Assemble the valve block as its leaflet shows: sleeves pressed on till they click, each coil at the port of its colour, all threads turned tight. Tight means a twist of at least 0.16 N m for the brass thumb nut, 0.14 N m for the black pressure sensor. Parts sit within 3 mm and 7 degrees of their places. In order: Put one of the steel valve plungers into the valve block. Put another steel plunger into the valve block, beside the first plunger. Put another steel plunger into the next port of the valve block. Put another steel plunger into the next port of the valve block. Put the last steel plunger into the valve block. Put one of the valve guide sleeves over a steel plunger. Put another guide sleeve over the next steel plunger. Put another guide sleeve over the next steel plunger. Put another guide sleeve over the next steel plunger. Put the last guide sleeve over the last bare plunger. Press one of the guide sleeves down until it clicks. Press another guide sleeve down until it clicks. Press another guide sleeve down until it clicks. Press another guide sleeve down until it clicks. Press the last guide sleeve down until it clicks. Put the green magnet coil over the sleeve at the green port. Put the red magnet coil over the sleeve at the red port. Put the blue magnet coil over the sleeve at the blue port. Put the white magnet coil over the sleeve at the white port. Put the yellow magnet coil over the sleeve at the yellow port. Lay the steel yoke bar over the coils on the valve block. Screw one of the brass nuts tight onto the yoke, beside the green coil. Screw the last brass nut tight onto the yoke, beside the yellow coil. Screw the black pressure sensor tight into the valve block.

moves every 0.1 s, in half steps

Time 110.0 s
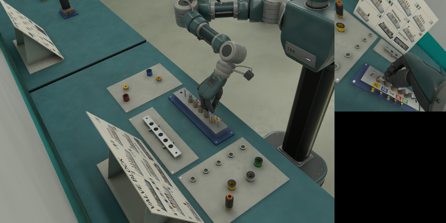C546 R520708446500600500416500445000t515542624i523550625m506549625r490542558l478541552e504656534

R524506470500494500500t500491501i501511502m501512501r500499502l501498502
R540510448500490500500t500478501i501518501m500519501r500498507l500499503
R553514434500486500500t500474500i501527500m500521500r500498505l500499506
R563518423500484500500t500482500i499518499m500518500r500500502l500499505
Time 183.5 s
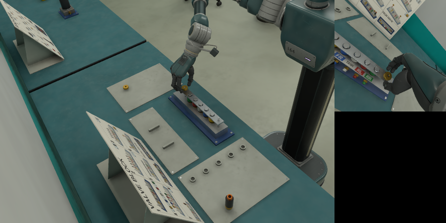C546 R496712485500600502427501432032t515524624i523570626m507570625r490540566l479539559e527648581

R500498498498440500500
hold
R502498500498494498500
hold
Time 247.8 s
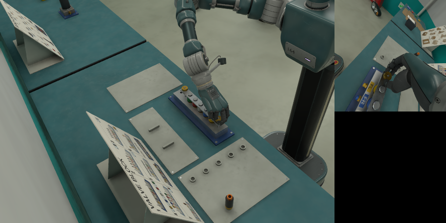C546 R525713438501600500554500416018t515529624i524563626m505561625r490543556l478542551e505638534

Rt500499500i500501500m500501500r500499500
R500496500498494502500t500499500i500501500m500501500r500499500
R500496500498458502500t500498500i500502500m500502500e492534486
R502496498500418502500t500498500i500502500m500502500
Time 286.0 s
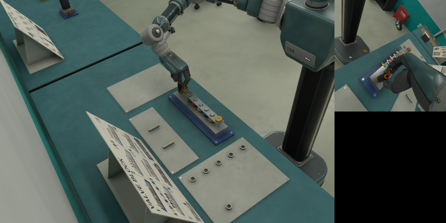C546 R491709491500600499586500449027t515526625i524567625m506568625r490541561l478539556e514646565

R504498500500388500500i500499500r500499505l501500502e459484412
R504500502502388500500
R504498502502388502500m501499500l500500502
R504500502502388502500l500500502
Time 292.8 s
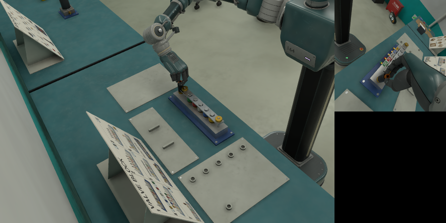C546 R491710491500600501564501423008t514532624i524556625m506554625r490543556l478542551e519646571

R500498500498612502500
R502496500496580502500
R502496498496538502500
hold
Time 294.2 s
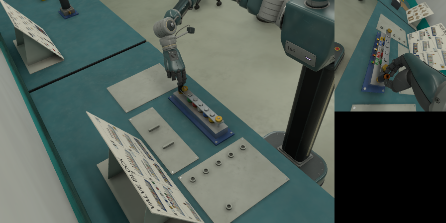C546 R491709491500600500535500406015t515529625i524560626m506557625r490543556l478542551e524648579

R504500498500392500500t500492500i500511500m500516500r500499503l500498505e441482419
R504498498500390500500t500496500m500511500r500498506l500499504
R506496500500388500500i500504500r500499504
R506498500500388500500m500500501l501500502
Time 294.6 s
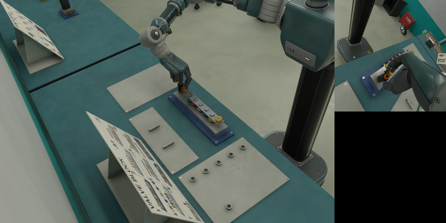C546 R491709491500600499591500459034t515522625i524571626m506572625r490541562l478540556e513645562

R504500502500390500500r500500502e465488418
R504500502500390502500m500499500r500500502l500500502
R504498502502388502500r500500502l500500502
R504500504502388502500r500500502
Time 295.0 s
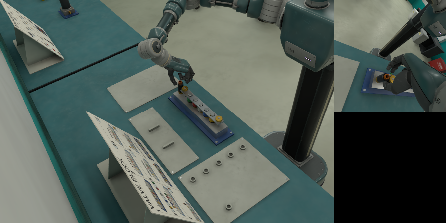C546 R492709491501600499593500537034t515522625i524571625m506571625r490541564l478540558e507643547

R502500502502388502500e490476452
R500500502502390502500r500499501l501499501e496464462
R500498502502390502500
R502498502500390502500e504478498
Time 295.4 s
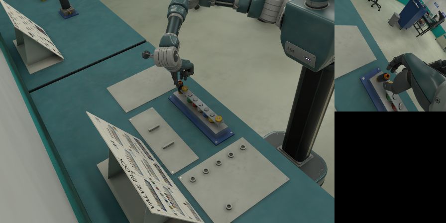C546 R492709492501600500538500592034t515522625i524571625m506571625r490540566l479539559e506638540

R502498502500388502500
R500498502500388502500
R500500500500390502500e514488540
R500500500500390502500
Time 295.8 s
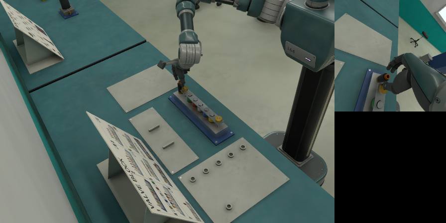C546 R491709492501600500460500591034t515522625i524571625m506571625r490540566l479539559e508635545

R502498498500390500500
R502498498500390500500
R500498498500390502500e541536600
R502500498498390502500
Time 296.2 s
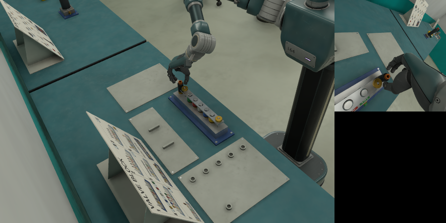C546 R491709492501600501406500535034t515522625i524571625m506571625r490540566l479539559e514637562

R502500498498390500500e567562615
R500498500500394500500
R500498500500400502500
R500498498498404502500
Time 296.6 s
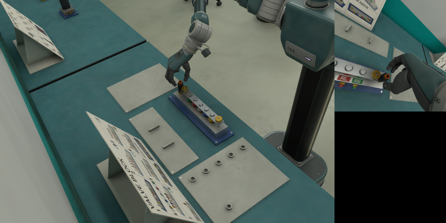C546 R491709492500600502408501460034t515522625i524571625m506571625r490540566l479539559e527648582

R500498498498412500500
R500498498498418498500
R502504498496438498500
R502512500496470500500
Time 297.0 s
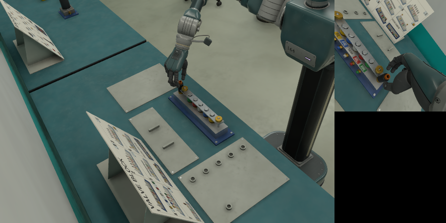C546 R491710491500600501445501416034t515522625i524571625m506571625r490540566l479539559e533651587

R504514502
R504512502
R502508500
hold
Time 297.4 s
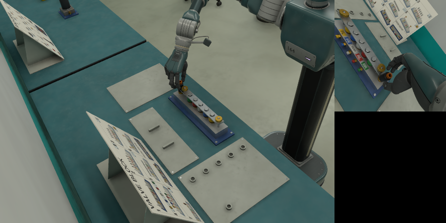C546 R491712491499600500448500415034t515522625i524571625m506571625r490540566l479539559e533652588

hold
Rt500502500i500499500
Rt500506500i500495500m500495500
R504496498i500495500
R504498498t500505500i500494500m500495500
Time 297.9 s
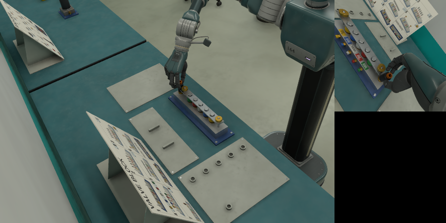C546 R491712491500600500447500415025t515527625i524567626m506567625r490540566l479539559e533652588

Ri500494500m500495500
Rt500500499i500494500m500495500
R502500500i500494500m500495500
Ri500499500m500495500
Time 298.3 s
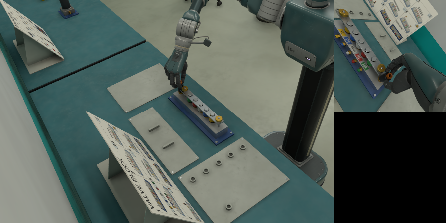C546 R491712491500600500448500415020t515526624i524561626m506561626r490540566l479539559e533652588

Rt501508499i499497499m500498499
R504500500t502518496i498492497m500495497r500501498l500501498
Rt502524493i498488496m500492496r500500497l501500497
Rt502518494i498490496m500493496r500500497l501500497
R502500498500504500500t502517495r500500497l501500497
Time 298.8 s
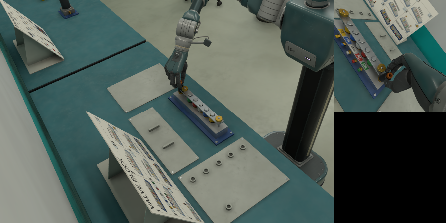C546 R491713491500600500447500415017t515529624i524561626m506561625r490540563l479539557e533652588

R504500500502532500500r500500497
R504498500502560500500r500500497l500500498
R502500500500578500500t502518495i498489497m499492497r500500497l500500498
R502500500500588500500t503520493i498488496m499490496l500500498
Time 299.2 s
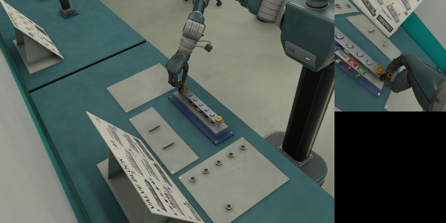C546 R491713491500600501421501439017t514530624i524562625m506562625r490540559l479539554e531651586

R502500500500596500500t504523492i498486495m499489496r500501498l500501498
R502500500500602502500t504524492i498485495
R504500500500596502500r500501498l500501499
R504498498502560500500t504524491i497486495r499501499l500501499
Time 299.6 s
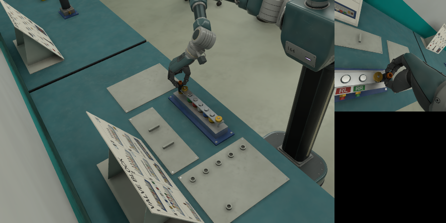C546 R491713492500600500400500503016t513530624i525561625m505561625r490541557l479540552e519647572

R502498500502524500500
R502500500500504500500
Rt508524491r500502499l500501500
hold
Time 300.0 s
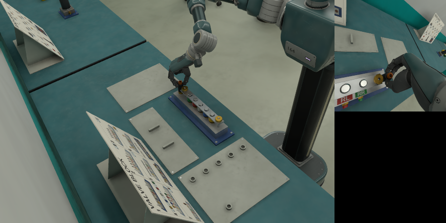C546 R491713491500600500401500513016t512530624i525560625m505561625r490542556l478541551e517647569

hold
Rt507523492i497487495
R504498500t504511497i498494498m500495498
Rt500499500i500501500m500500501
Rm500501500
R504498500500494500500t500499500i500501500m500501500
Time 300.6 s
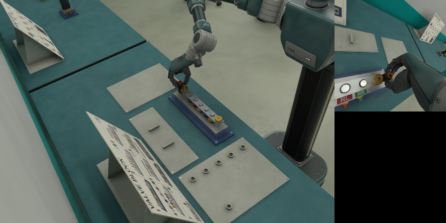C546 R491712492500600500401500513019t512528624i525562626m505562626r490543556l478542551e517647569

R502500500500458500500t500499500i500502500m500502499
R502500500500420500500t500497500i500503500m500503500
R502498502500402500500t502492500i500509500m500509500r500500503l500500502
R502496500500400500500t502494500i499507500m501507500r500498506l501498505
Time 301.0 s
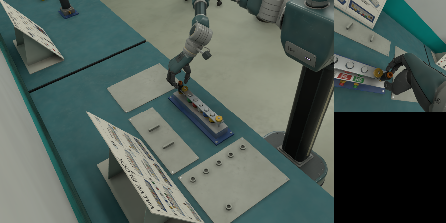C546 R491713492501600501409501459031t513523624i525569626m505569625r490543558l478542552e526650581

R500496496498406502500t502498500r500499504l500498503
R500496496496412502500r500498505l501498505
R500496498496426502500t501501500r500499505
R500496498498458502500r500498503l501499503
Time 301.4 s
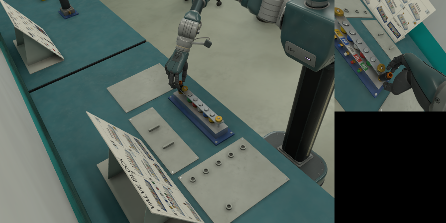C546 R491712492499600500445500416034t514522624i524571626m506571625r490540565l479539558e533653588

R502496498498486500500r500500502l500500502
hold
hold
R502498498500500500500t501503500i500495499m500496500
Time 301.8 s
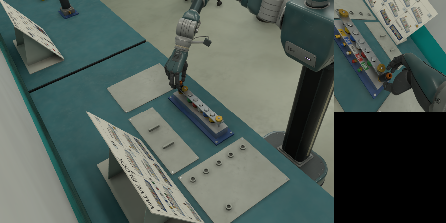C546 R491712491500600500447500415034t514522624i524571626m506571625r490540566l478539560e534653588

Rt501504500i500494499m500495500
R502500498i500495500m500495500
R504502500t500503500i500496500m500495500
R504502500t500503500i500496500m500495500
